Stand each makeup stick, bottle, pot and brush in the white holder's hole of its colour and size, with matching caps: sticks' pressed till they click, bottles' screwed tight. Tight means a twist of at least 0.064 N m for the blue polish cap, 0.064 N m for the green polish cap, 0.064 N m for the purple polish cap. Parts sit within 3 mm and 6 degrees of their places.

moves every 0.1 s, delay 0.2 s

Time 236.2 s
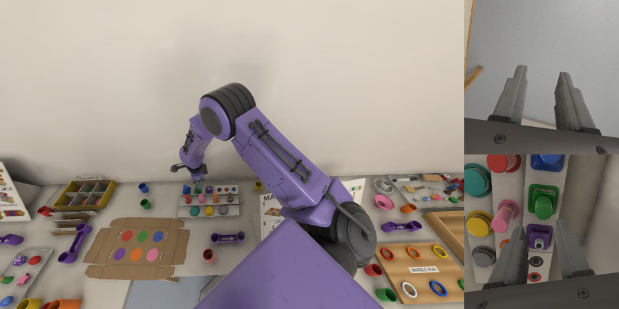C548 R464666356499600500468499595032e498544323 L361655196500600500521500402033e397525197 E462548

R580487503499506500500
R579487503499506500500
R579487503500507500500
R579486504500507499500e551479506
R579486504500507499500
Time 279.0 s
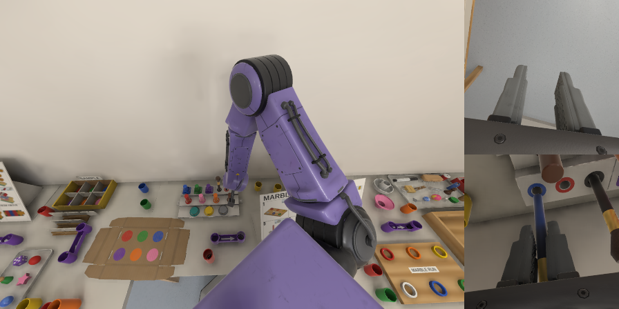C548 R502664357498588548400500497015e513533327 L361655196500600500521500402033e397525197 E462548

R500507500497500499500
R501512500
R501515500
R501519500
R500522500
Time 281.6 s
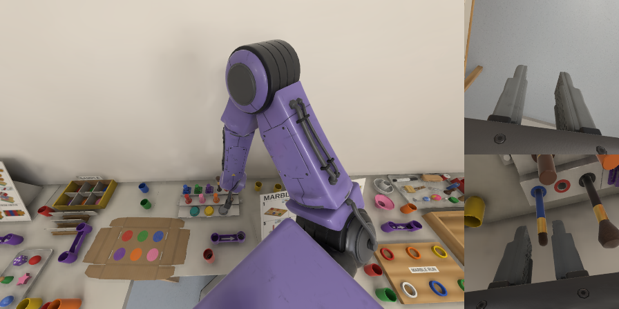C548 R503656352503589546400501506025e513524317 L361656196500600500521500402033e398525197 E462548

R566496536500523501500e525499518
R572505530500524500500e529505527
R576512520500525499500
R578516511500526499500
R580519502500527499500
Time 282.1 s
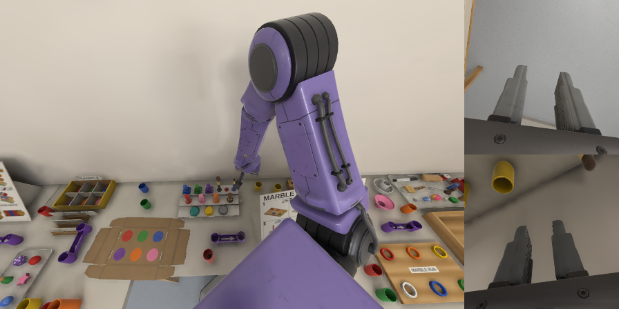C548 R525649365516589543406500535025e524520319 L361655196500600500521500402033e397525197 E462548

R579521496500526499500
R579521491500526499500
R579520487500525499500
R579518486500524500500
R579516487500523500500
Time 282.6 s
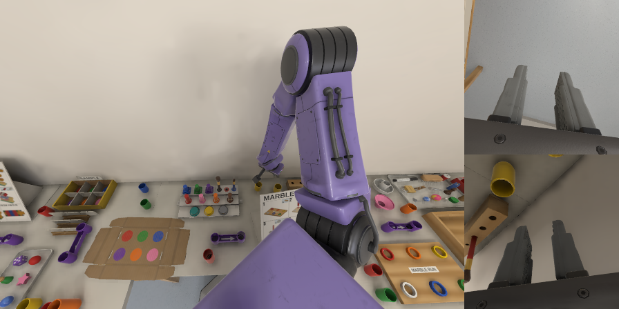C548 R552655366528589536421500562025e537524328 L361655196500600500521500402033e397525197 E462548

R579514491500521500500
R579512497500519499500
R574509502500517499500
R564507506500513499500
R548504507500509499500
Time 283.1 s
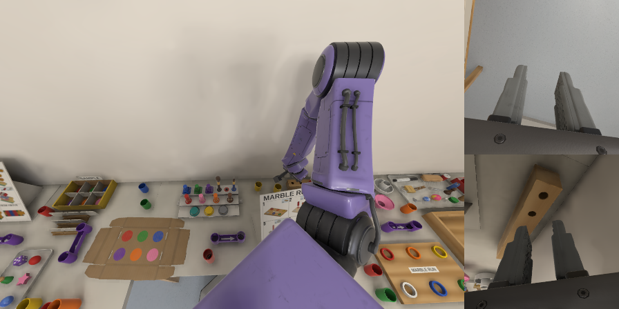C548 R584662363538589525445500583025e557531334 L361655196500600500521500402033e397525197 E462548

R529502505
hold
R505500501
hold
hold
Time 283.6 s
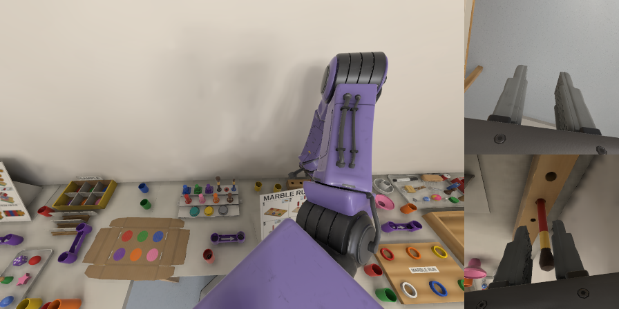C548 R599663364540589521453500588025e560534335 L361655196500600500521500402033e397525197 E462548

hold
R504509503
R508518505
R512527507501501501500
R514530508
R513528507
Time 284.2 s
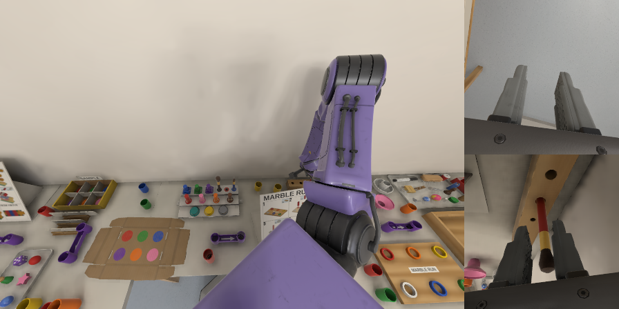C548 R601665365541589521453501588025e561536337 L361656196500600500521500402033e398525197 E462548

R511522505500500500500
R506514503
R503507501
hold
hold
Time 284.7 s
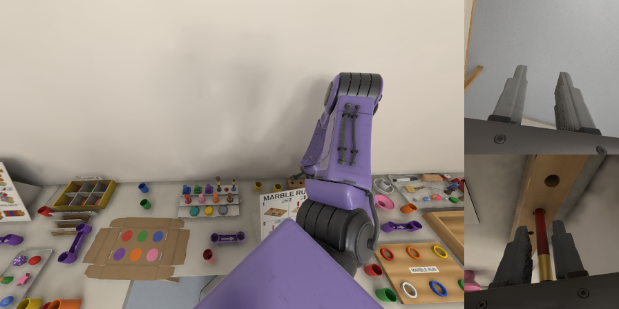C548 R605675368540589521454500589025e568545340 L361655196500600500521500402033e397525197 E462548

hold
R500500500500500500475
hold
hold
hold
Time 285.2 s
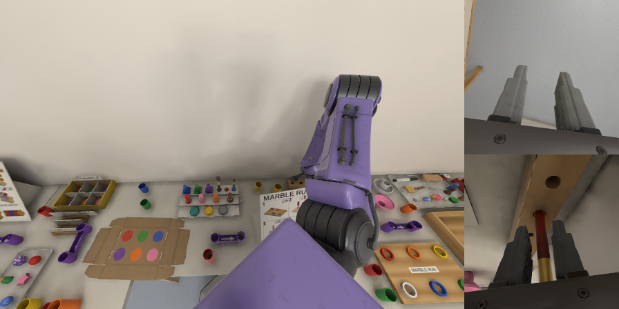C548 R605675368540589521454500589018e568545340 L361655196500600500521500402033e397525197 E462548

R500498500
R500487500
R500476500
R496467499500499500500
R490465498500498500500
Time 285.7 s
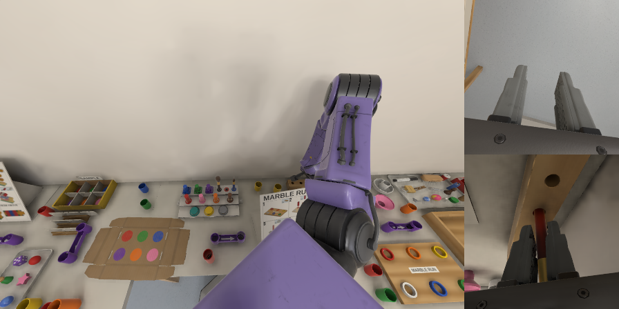C548 R605673368540589521454500589015e567543339 L361655196500600500521500402033e397525197 E462548

R474466497500494500500
R457469496500490500500e474468483
R442471497500486500500e470469482
R433474498500483499500e466471482
R427476500500480499500
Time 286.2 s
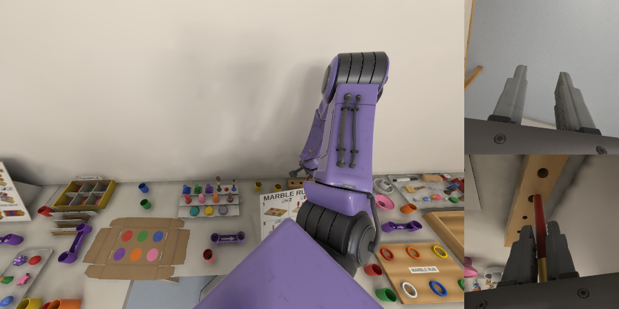C548 R595660367538589525447500585015e558531334 L361655196500600500521500402033e397525197 E462548

R425479502500479499500
R424482503500477500500
R424484504500475500500
R424486505501474500500
R424487505501473500500
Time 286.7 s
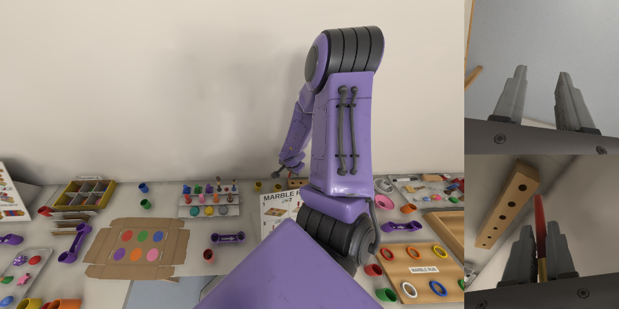C548 R570653368533588533428500569015e546524329 L361655196500600500521500402033e398525197 E462548

R423489505501473500500
R423490504500473500500
R422492503500473500500
R421493501500474500500
R421494498501474501500
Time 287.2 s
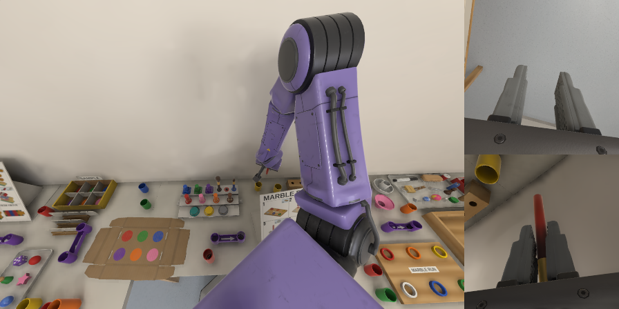C548 R541648369520588543409501541015e532520322 L361655196500600500521500402033e397525197 E462548

R421496493501475501500
R422498487501476501500
R424502480500478501500
R432511472500480501500
R443520467500483501500
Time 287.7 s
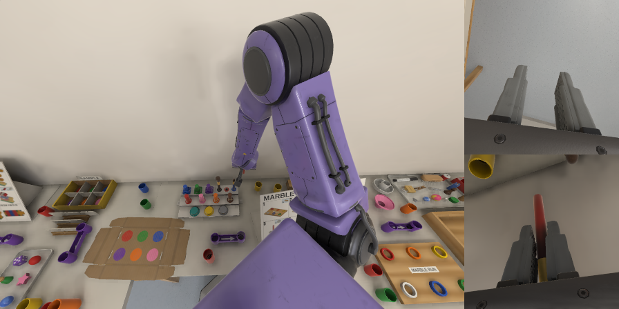C548 R512646367505587548400500510015e518519314 L361655196500600500521500402033e397525197 E462548

R461531472500487501500
R477539480500490501500
R489541490
R496538495
R498527499
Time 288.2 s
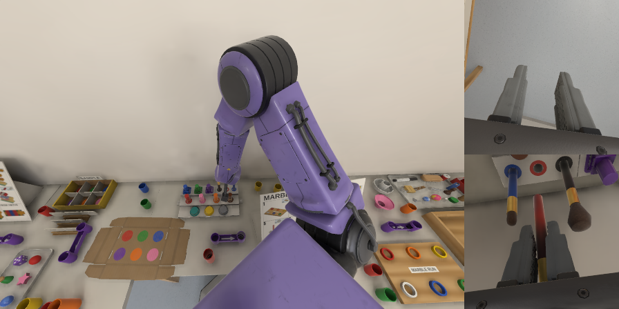C548 R494656358495587549401500490015e510525315 L361656196500600500521500402033e398525197 E462548

hold
R500506499
hold
hold
hold
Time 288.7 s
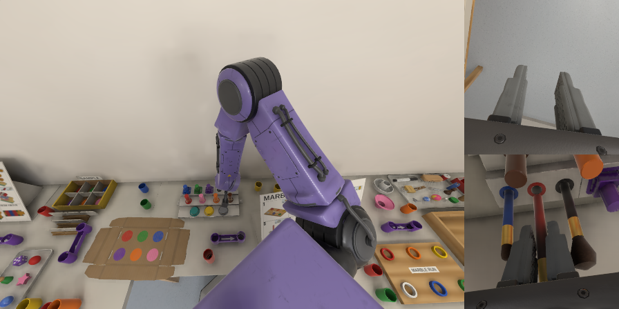C548 R493664357494587548401500488015e508533323 L361655196500600500521500402033e398525197 E462548

R500502500498500499500
R500505500497500499500
R500508500
R500512500
R500518501
R500523501
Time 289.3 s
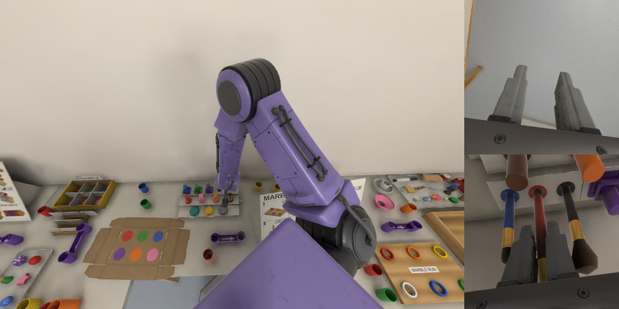C548 R493666357495588546401500488015e507535324 L361655196500600500521500402033e398525197 E462548

R500526500
R500523500
R500516499
hold
hold
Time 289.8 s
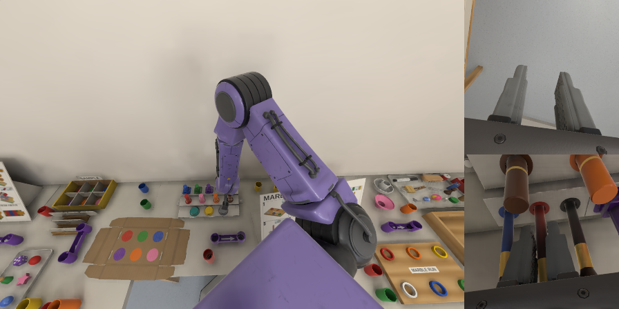C548 R493674357495589546401500488015e506542328 L361655196500600500521500402033e398525197 E462548

hold
hold
R501501499499500500510
R501501499499500500506
R501501500
hold
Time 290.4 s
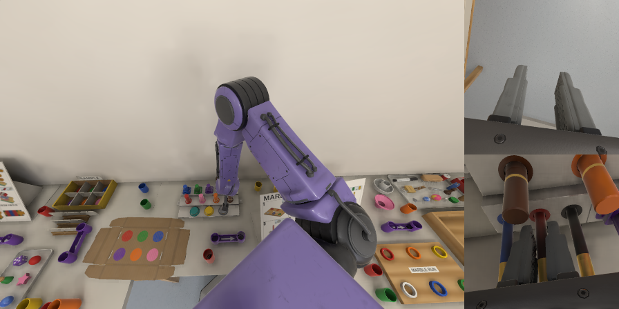C548 R493675356495589546401500488024e506543329 L361655196500600500521500402033e397525197 E462548

R500493497
R501481490
R501467484
R501456480e509458471
R501446478e512450461
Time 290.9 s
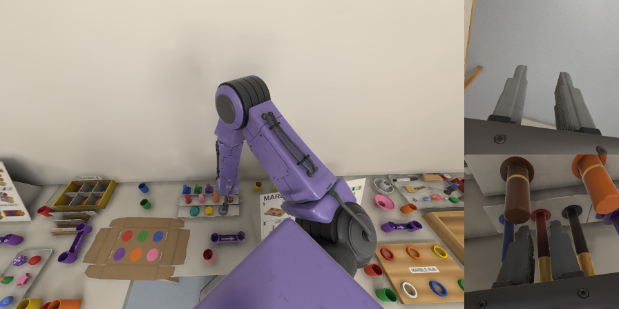C548 R493673355495589545401500488021e506539326 L361655196500600500521500402033e398525197 E462548

R501439477e514444447
R500438478e514445436
R501443481e514453433
R500456485e513466446
R500473491e509480465
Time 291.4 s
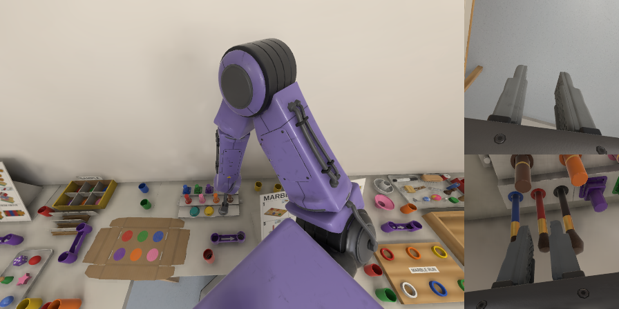C548 R493654348495589546401500488021e510523313 L361656196500600500521500402033e397525197 E462548

Re504491483
hold
hold
hold
hold
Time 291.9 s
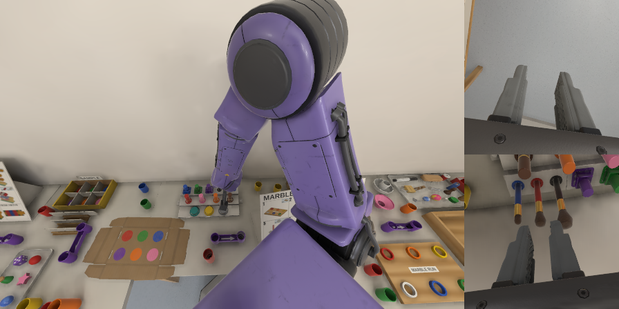C548 R493643344495589546401500488021e513514299 L361655196500600500521500402033e397525197 E462548

hold
hold
hold
hold
hold
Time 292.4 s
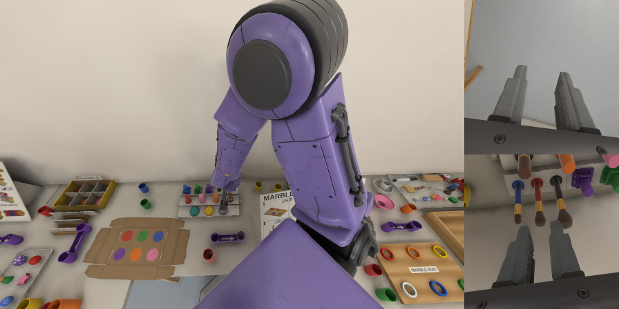C548 R493643344495589546401500488021e513514299 L361655196500600500521500402033e397525197 E462548

hold
hold
hold
hold
hold
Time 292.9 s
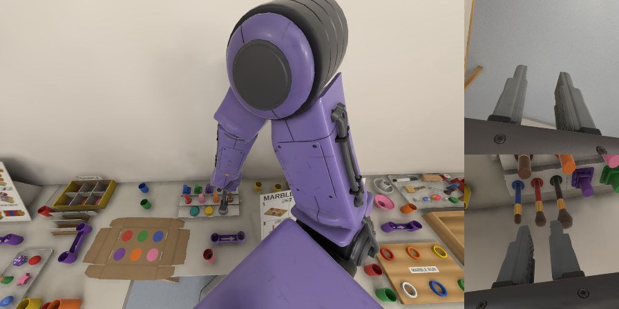C548 R493643344495589546401500488021e513514299 L361655196500600500521500402033e397525197 E462548

hold
hold
hold
hold
hold
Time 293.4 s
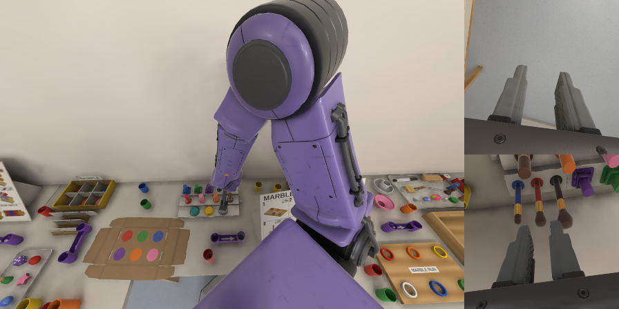C548 R493643344495589546401500488021e513514299 L361655196500600500521500402033e397525197 E462548

done
